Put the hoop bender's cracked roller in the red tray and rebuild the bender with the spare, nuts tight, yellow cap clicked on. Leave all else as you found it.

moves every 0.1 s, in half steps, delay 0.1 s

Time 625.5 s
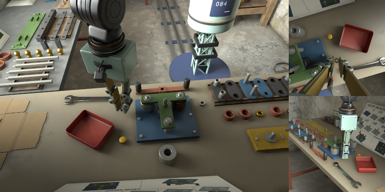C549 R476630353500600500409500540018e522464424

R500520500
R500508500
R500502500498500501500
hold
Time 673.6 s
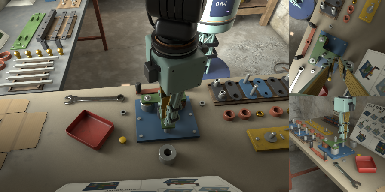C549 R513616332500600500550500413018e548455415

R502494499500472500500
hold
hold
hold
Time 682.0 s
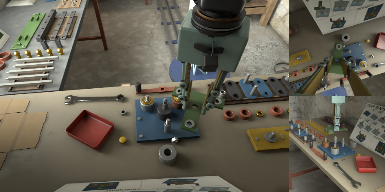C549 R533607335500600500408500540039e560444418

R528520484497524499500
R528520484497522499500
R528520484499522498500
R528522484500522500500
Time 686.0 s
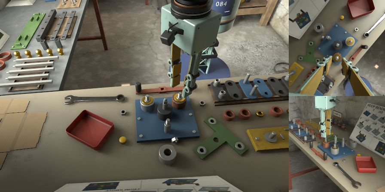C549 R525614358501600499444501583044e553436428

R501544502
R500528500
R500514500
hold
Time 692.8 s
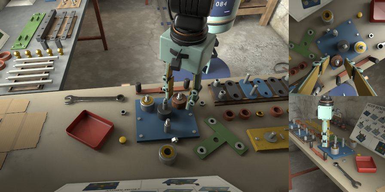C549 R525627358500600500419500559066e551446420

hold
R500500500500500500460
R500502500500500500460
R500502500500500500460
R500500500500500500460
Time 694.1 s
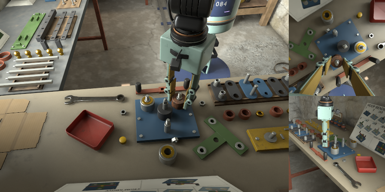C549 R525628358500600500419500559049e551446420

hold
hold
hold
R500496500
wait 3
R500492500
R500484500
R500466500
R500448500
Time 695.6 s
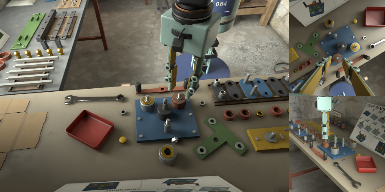C549 R525609358499600499419500559044e554433429

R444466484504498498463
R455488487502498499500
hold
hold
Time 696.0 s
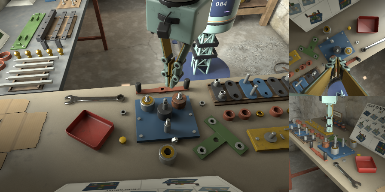C549 R516603355500600500419500558000e550434431

R503506501500500500540
R508514503500500500540
R518526504498500501540
R526536507499500503540
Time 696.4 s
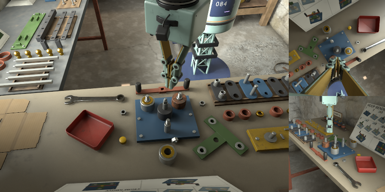C549 R517605355501600500418500558005e550435430

R530546510501500502540
R530550510500500500533
R522550509
R517550507
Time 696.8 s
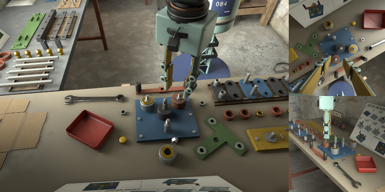C549 R523614357500600500418500558062e552438426

R510550502
R503550501
R500538500
R500522500
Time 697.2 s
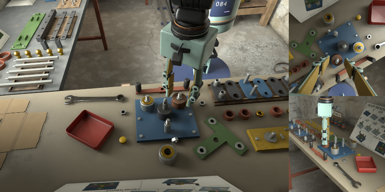C549 R525626358500600500418500558066e551445421

R500508500
R500502500
hold
R500500500500500500460
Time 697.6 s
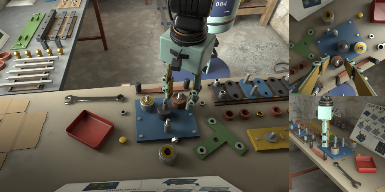C549 R525628358500600500418500558066e551446420

R500500500500500500460
R500500500500500500460
R500500500500500500460
R500500500500500500460
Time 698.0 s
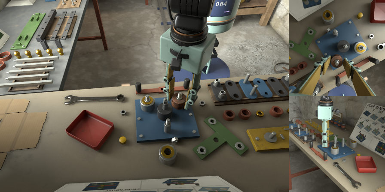C549 R525628358500600500418500558049e551446420

R500500500500500500490
R500500500500500500490
R500500500500500500490
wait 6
R500502500
hold
hold
R500496500
R500488500
R500468500
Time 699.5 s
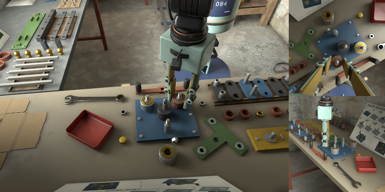C549 R525628358500600500418500558048e551446421

R500446500
R500420500
R497408499
R487416496
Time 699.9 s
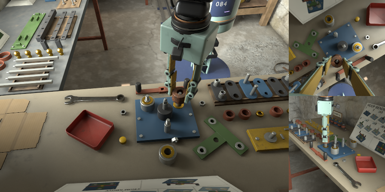C549 R525615358500600499418500558048e554436427

R468438490502498499500
R438464480
R412484473500498500500
R399504469498496501500
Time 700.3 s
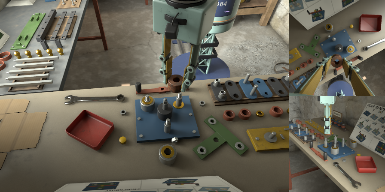C549 R519603356500600500418500557048e551434430

R396512468498494501500
R395520466497494504500
R395528466497496504500
R396530468496496505500
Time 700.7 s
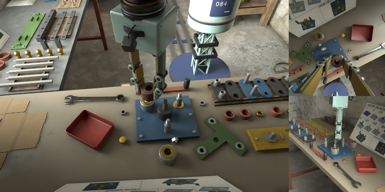C549 R497606349502600502416500554048e538445427

R396532468496494505500
R399530469496494505500
R398532467496496505500
R399532469496496505500
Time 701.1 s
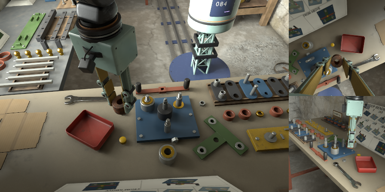C549 R475612342502600502414501550048e525461423

R406530470496496505500
R422524475
R443516482
R464508487
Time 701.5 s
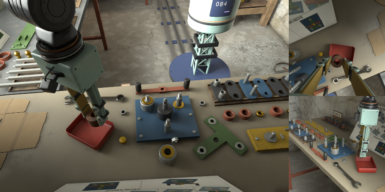C549 R454619335502600501412501548048e513482420

R481504494
R492500497
hold
hold
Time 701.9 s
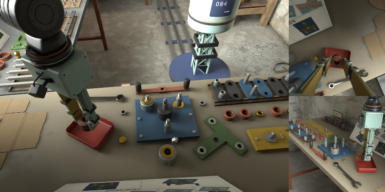C549 R450621334500600500412500548048e512484420

hold
R500508500
R500524500
R500538500
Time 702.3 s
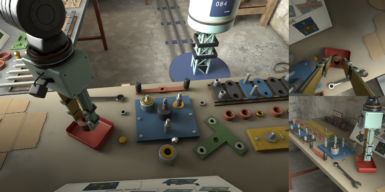C549 R450621334500600500412500548048e512484420

R500540500
R500532500
R500520500
hold
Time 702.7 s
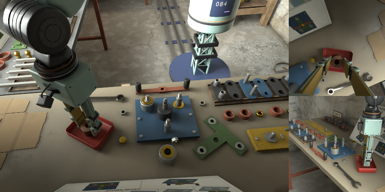C549 R450630334500600500412500548048e511490419

hold
hold
R500502500500498500511
hold
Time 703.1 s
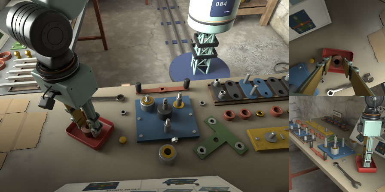C549 R450631334500600500412500548048e511490419

R500502500500500500500
hold
hold
hold
R500496500
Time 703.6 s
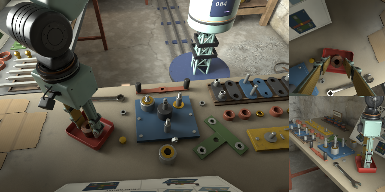C549 R450631334500600500412500548060e511490419

R500490500
R501476502
R500456500
R507442496500500500506
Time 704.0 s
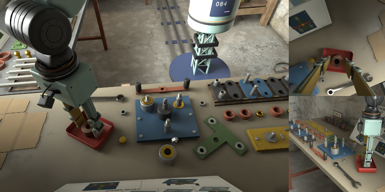C549 R450629334500600500412500548060e511488419

R519442493
R542454485
R569464473
R594476463
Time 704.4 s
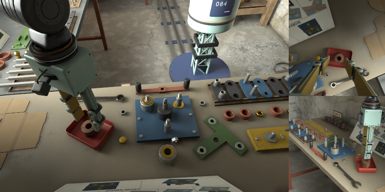C549 R454617333500600499412500548066e515480420

R603486460
R607494459
R609496458
R609496458
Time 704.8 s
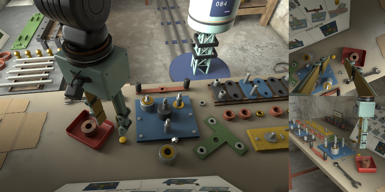C549 R476614325499600499412499548066e528473415

R610496459
R605504460
R600512462
R580524468
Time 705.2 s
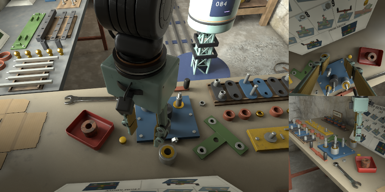C549 R499613316499600500412499548065e542470410

R554534479
R529536490
R508526498
R500512500
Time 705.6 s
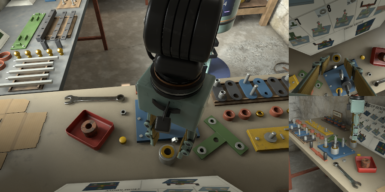C549 R512620311499600501412499548065e549474405

hold
hold
hold
R499514498
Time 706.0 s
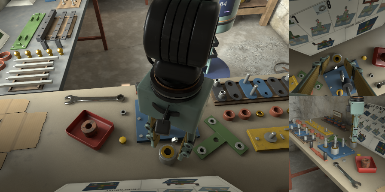C549 R512621311500600500412500548066e548474405

R499530498
R498542501
R499542503
R500534500
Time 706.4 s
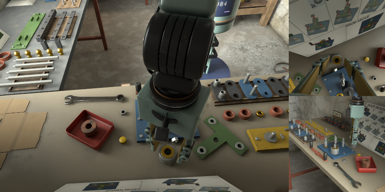C549 R512628311500600500412500548066e547478404

R500524500
R500512500
hold
hold
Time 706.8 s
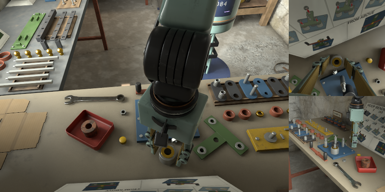C549 R512632311500600500412500548066e547481402

R500498500500500500460
R500500500500500500460
R500500500500500500460
R500500500500500500460
R500500500500500500460
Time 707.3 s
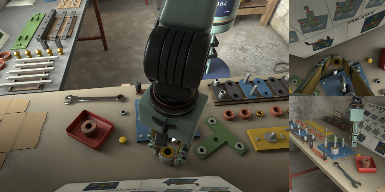C549 R512632311500600500412500548049e547481402

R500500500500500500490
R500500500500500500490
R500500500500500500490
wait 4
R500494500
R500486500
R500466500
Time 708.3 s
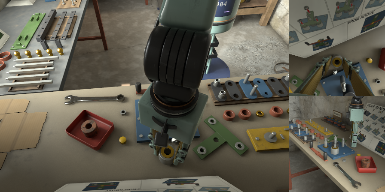C549 R512632311500600500412500548048e547481403

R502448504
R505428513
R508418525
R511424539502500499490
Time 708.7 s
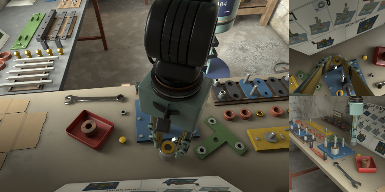C549 R513618314499600499412500548050e549469407

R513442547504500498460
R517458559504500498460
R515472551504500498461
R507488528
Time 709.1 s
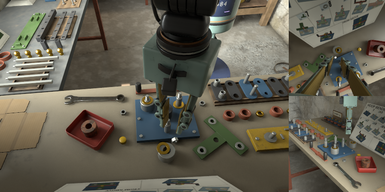C549 R516608324499600498412500548028e551457413

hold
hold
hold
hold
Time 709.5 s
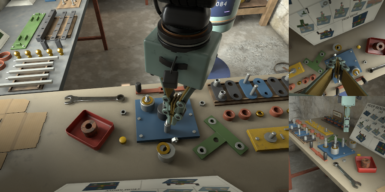C549 R516607325500600499412500548000e551454415

R497504495500498500540
R494510485500496500540
R487524466500490500540
R483536450500482500540
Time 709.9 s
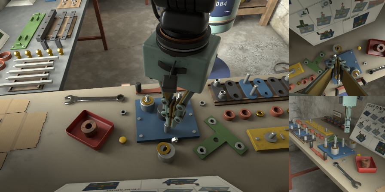C549 R515609323500600500411500546007e550456414

R482548447500478500540
R482550453498480501538
R487540471498488501500
R496526488
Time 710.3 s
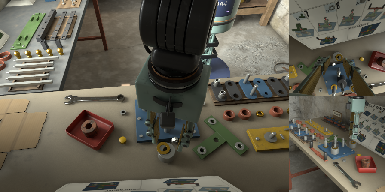C549 R512618313501600502405500533064e548471407

hold
R501502502496500502500
hold
hold
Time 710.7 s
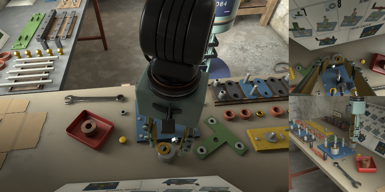C549 R511621313500600501405500532066e547474405

R494508501498500501478
R488516506
R487524509
R490524507
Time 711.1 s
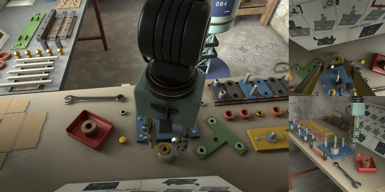C549 R510623313500600500405500532054e547474406

R496520505
R498514501
R500506500500500500500
hold
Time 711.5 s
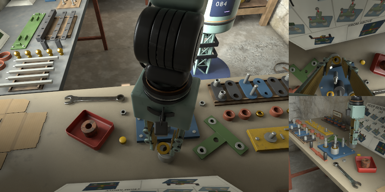C549 R509626314500600500405500532044e545476405

hold
R500504500500500500490
hold
hold
hold
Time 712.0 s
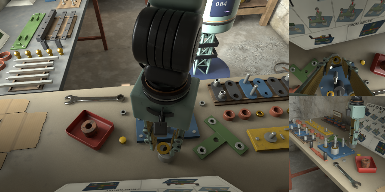C549 R509626314501600500405501532040e545476405

hold
hold
R500504500501500502496
hold
hold
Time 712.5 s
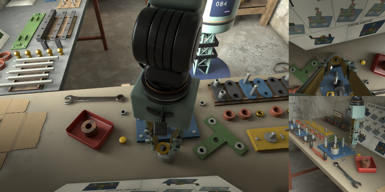C549 R509626314500600500405500532037e545476405

R502500499
R504498498
R511498495
R515498490
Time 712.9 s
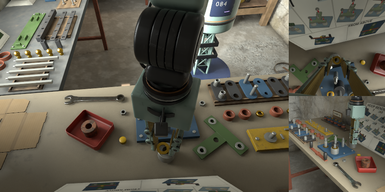C549 R509626314500600500405500532037e546476405

R512502492
R505504497
hold
hold
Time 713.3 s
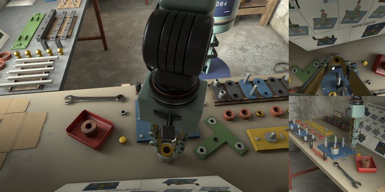C549 R511626312500600500405500532037e547477404

R500502500500500500529
hold
hold
hold
